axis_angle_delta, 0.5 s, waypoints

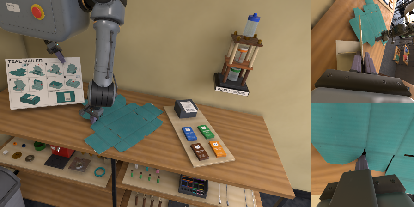R 147 -71 14, 4 18 -98, -17 -97 -19, 0. L 368 245 249, -20 -67 -71, -82 -28 50, 13. Base. Camera -681 -597 836, 81 16 -57, 26 -96 10

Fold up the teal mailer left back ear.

right position: -0.3 -0.4 -0.1; rotation: -0.82 0.56 0.15 0.7; gripper: 0.0
left position: -0.3 0.0 -0.5; rotation: -0.40 -0.39 -0.83 1.4; gripper: 0.0
base: 0.0 0.0 0.0
